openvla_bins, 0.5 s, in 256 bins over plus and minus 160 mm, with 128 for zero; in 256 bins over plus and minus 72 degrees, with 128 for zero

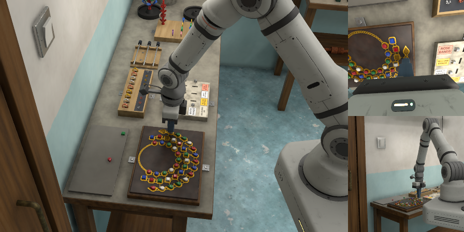R -10 37 1302, -4 71 70, 11 -70 71, 0. Base. Camera 995, 3 -71 -70

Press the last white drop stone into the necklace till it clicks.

128 137 137 128 128 128 0 128 128 128
